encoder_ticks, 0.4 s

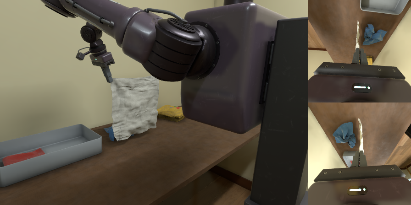R joints 127 37 -131 72 -67 50 37, 593 -244 1145, 2 38 -93, -100 -1 -3, 2. L joints 119 24 -112 76 -65 39 60, 588 59 1145, 3 -37 -93, 100 1 3, 2. Torso joints 773. Base. Camera -203 531 1271, 70 -67 -25, -68 -73 2
3496,2469,561,2867,1284,2622,2467,2,3403,2319,770,2909,1307,2495,2732,2,773,0,0,2048

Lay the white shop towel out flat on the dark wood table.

3452,2589,614,3015,1347,2474,2511,0,3347,2396,792,3049,1372,2356,2779,0,773,0,0,2048
